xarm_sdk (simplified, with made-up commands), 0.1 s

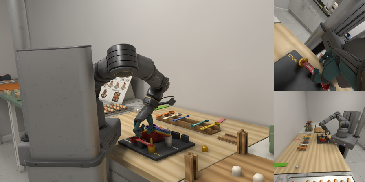R 89 -210 69, -2 -2 -100, -71 71 0, 15, tips 14 20 90, 14 58 92, 5 36 62. Base. Camera -929 -365 444, 97 17 -19, 16 -99 -6
arm.set_servo_cartesian([88.7, -209.8, 69.5, -179.9, -1.7, -135.0])
arm.set_gripper_position(154)
arm.move_thumb(14.4, 20.3, 90.4)
arm.move_index(14.4, 58.4, 91.9)
arm.move_middle(5.2, 36.5, 61.9)
base.move(0.0, 0.0, 0.0)

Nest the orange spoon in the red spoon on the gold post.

arm.set_servo_cartesian([96.2, -211.0, 77.2, -179.8, -1.7, -136.0])
arm.set_gripper_position(185)
arm.move_thumb(13.4, 18.3, 90.4)
arm.move_index(13.4, 60.4, 91.9)
arm.move_middle(5.2, 36.5, 62.1)
base.move(0.2, -0.1, 0.0)
